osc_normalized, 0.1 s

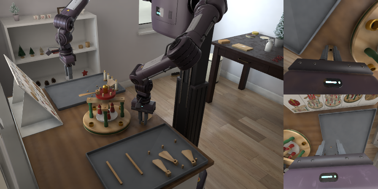R 535 -299 169, 0 0 -100, -1 -100 0, 34. L 313 97 16, -1 0 -100, 58 -82 0, 16. Base. Camera 884 911 747, -49 -71 -50, -83 56 2

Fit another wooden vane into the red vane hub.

[0.000, 0.000, 0.000, 0.000, 0.000, 0.000, 0.38, 0.000, 0.000, 0.000, 0.000, 0.000, 0.000, 0.99, 0.000, 0.000, 0.000]
